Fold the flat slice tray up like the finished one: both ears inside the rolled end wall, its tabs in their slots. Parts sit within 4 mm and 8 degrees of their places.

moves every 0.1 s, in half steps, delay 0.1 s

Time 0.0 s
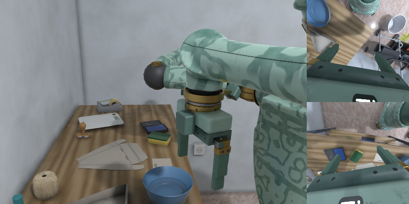C519 R543589526500600500540500408110e506548466 L524570358500600500541500409110e567517300

hold
R500498500
R498492502502496498500
R494484506504492496500
R488472507508486492500e497512488 L502498500
R479462509511480489500e497518486
R472452508513472487500e495518480
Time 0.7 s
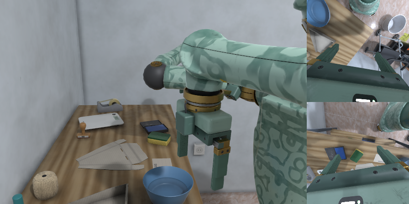C519 R542585527503600503545502411110e505549465 L524570358500600500541500409110e567517300

R464442506515468483500e495518474
R454434502517464479500e496524470
R442428495519458473500e496530464
R431422484522454469500e496534458
R420420470524450463500e498540454
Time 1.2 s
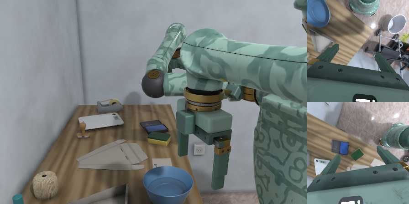C519 R531570528517596520570503429110e504555458 L524570358500600500541500409110e567516300

R411422451526446459500e501546448
R399428432527444453500e505550444
R393436412529446449500e511554445
R394446394533448446500e517560445
R404456383537454444500e521564451
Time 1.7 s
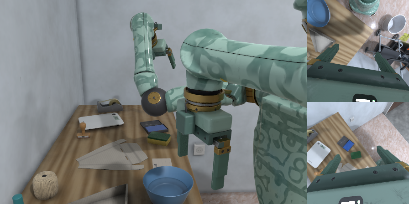C519 R506551513533577554593482468110e505566444 L524569358500600500541500409110e567516300

R428462380545466448500e524564467
R460456390558486457500e526566493
R501442404580512472500e526562529
R543426416602534494500e524558573
R573420412623546517500e526544612
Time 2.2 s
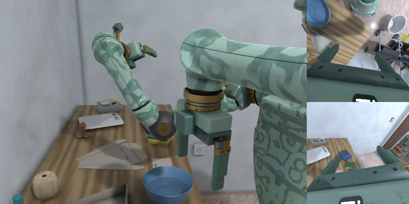C519 R492538484544524587585457469110e511583440 L524570358500600500541500409110e567516300

R590434389642548534500e529526636
R592466355650546540500e529504634
R586508324642542544500e520484605
R577548306626542549500e504466568
R562580307605544556500e488456531
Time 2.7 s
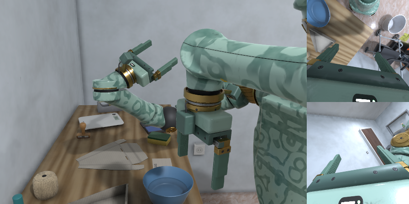C519 R512527451578454543562546437110e517588469 L524570358500600500541500409110e567517300

R546602318585546567500e476450503
R523616337566544576500e467444484
R498624356556542581500e465438476
R471628378547540587500e465434472
R443622407543534588500e471432472
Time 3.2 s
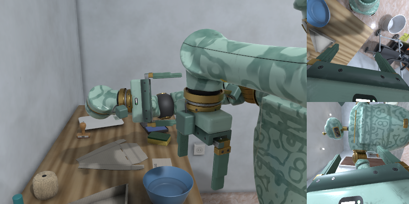C519 R521557403598506483491598484110e509572467 L524570358500600500541500409110e567516300

R420614432539530588500e475432473
R400598457537526586500
R387580480534522584500
R378558497532518580500
R377536511528514574500
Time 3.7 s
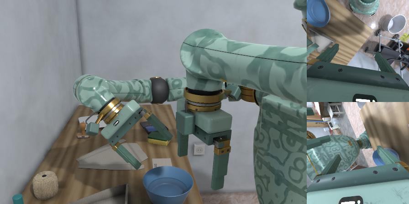C519 R501581390567571477432570519110e505559461 L524570358500600500541500409110e567516300

R381516520526512568500
R390500526525510561500
R404488527521508553500
R419482526518506545500
R435480523514504535500
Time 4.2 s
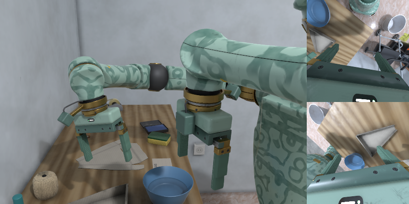C519 R472586395517598493409518537110e504547457 L524570358500600500541500409110e567516300

R453482517511504525500
R471486510507502516500
R488492505
hold
hold
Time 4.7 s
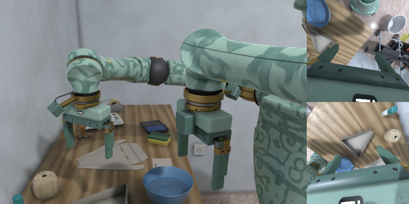C519 R461583398497600502408497540110e504542456 L524570358500600500541500409110e567516300

hold
hold
hold
R502496500
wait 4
B500496498
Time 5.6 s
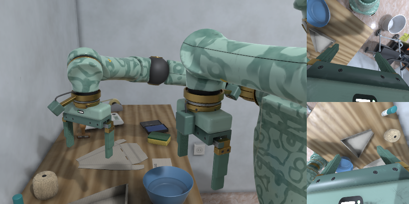C519 R461583398497600502408497540110e504542457 L524570358500600500541500409110e567516300

B500490495
B499483492
B499477489
B499471486
B499466483
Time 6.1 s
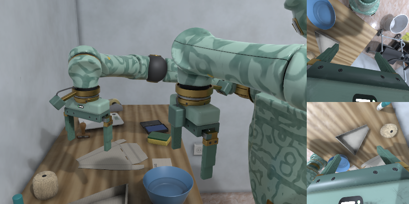C519 R459583410497600502409497542110e503542465 L520570367500600500538500408110e563517307

B498461480
B497456478
B497452477
B497448475
B497445473
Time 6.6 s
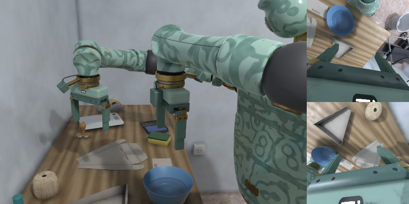C519 R453583443497600502413497549110e501542493 L511570396500600500531500405110e549517332

B497444472
B497442471
B497441471
B497441471
B497443472
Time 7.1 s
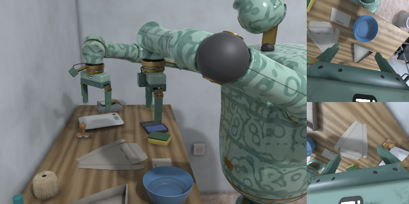C519 R448583493498600502419497558110e502542541 L500570440500600500520500402110e530516375

B497444472
B497446473
B497449475
B498452477
B498458479
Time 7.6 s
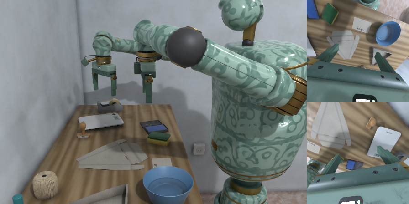C519 R449583532498600502424497565110e506542571 L496570474500600500512500401110e521516403

B498462481
B498467484
B499472486
B499479489
L500500496 B500485492
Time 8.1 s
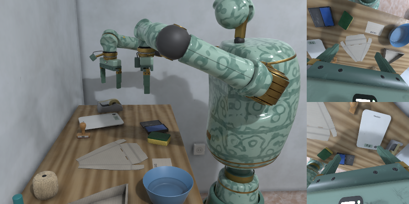C519 R452583559498600502429497570110e512542596 L495570499500600500505500400110e515516428

B500491496
hold
hold
R502498498
hold
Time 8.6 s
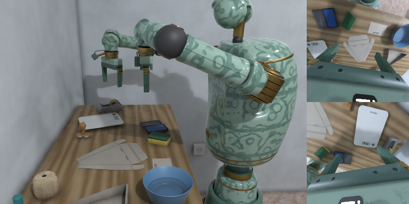C519 R452583563498600502429497571110e513542602 L495570502500600500504500400110e514517433

hold
hold
R500508498e500500502 L500508500e500502500
R500524498e498504504 L500524498e498512500
R500542500e498516508 L498540500e494526500
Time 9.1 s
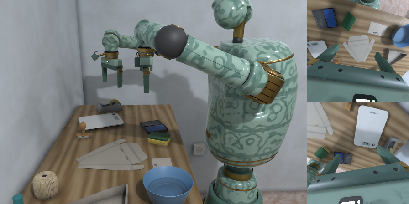C519 R452584563498600503429497571110e513542602 L495571502500600500504500400110e514517433

R498550500e495524510 L498548500e492532498
R500548500e493530510 L500548500500500498500e490536497
R502542500e493530510 L502542498e490536497
R502538500e495528510 L502538500500500500500e490534497
R502534498e496526508 L502534500e492530498
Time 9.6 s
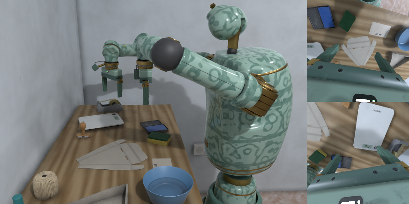C519 R452597563498600503429497571110e512548604 L495583502501600500504500400110e512525433

R502520498e496520508 L502524500500500502500e494524498
R504506500e498510506 L504510498
Re500498502 L504498500
hold
hold
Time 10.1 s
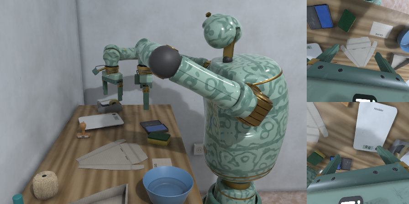C519 R452600563498600503429497571110e511552606 L495587502500600500505500400110e511530432

hold
R497498484 L493500488498470496500
R494494468500500500482 L483500475497440490482
R489492447 L472504460497426486500
R484492433500500500482 L460510454499424486478
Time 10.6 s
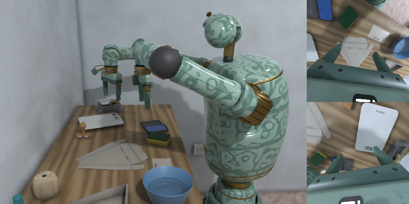C519 R451600557498600503429497571092e509551601 L492587498506600500537497407092e510531430

R484496427 L457518452501424486500
R486502427500500502481 L458528456503426488481
R488508427 L462540466503426488500
R488516427500500500482 L463546474505426488482
R490526431 L469554482507426490500
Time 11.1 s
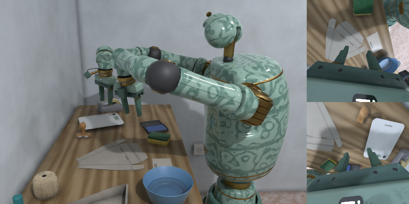C519 R447600540498600503429496571040e503551589 L482595488515598508584491446040e509538422

R491534435498500500482 L473560489509426490482
R495542442 L478562497510426493500
R499550446500500502481 L482564503510424493481
R500558454 L486564505512424495500
R502562462 L488564505512426497500
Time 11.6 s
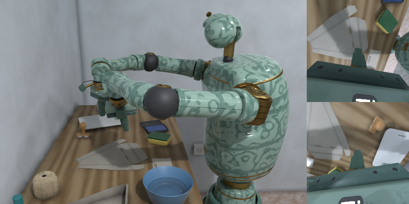C519 R446611524498600503429497571000e498557576 L475611487512596526598485509000e508553413

R502568468 L492566508514424499500
R503568476 L493564510514424501500
R505562484 L496558508514424501500
R502552492 L498548506514430503500
R502538496 L500534504508454502500
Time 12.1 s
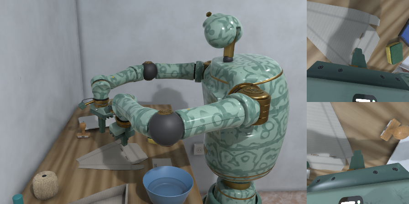C519 R446628518498600502429497571000e497567570 L473627488490592539572480567000e511568404

R502528498 L502526502
R502514500
hold
hold
L502500500
R502502500 L502502498
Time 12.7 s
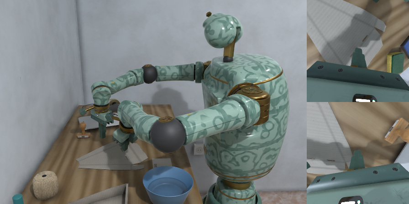C519 R446633517498600502429497571000e497571569 L473632489483591539562479576000e512573403

R502512496 L502514496
R505524490 L504526492500498500500
R505532488500498500500 L507532490
R505534490 L507530490
R502530494 L504530494
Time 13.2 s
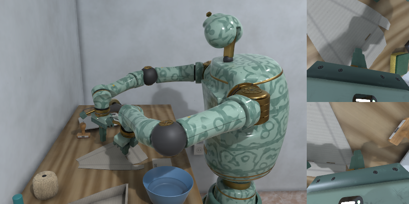C519 R447638516498600502429497570000e497573568 L474637487483591539561479576000e513575402

R502524498 L502526498
R500518500 L500520500
hold
hold
R506510492 L500518500
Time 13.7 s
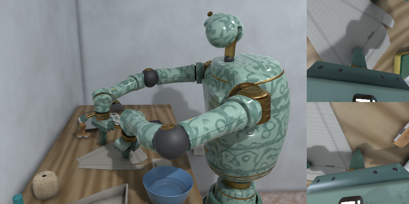C519 R447641515497600502429497570000e497575566 L474639487482590539562479576000e513577401

R511504485 L500516500
R515502479
R513502481
R511500487
R511496487494498496500
